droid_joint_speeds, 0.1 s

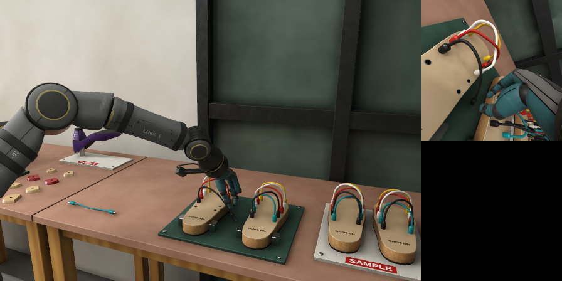R joints 12 42 -31 79 46 29 -61, 562 -315 62, -4 -28 -96, 99 -13 0, 7, tips 12 25 105, 13 53 105, 5 36 63. Torso joints 428. Base. Camera -231 -589 454, 89 38 -26, 39 -92 -1

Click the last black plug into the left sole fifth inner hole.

[0.00, 0.00, 0.00, 0.00, 0.00, 0.00, 0.00, 0.92, 0.000, 0.000, 0.000, 0.000, 0.000, 0.000, 0.000, 0.000, 0.000, 0.000, 0.000, 0.000, 0.00]
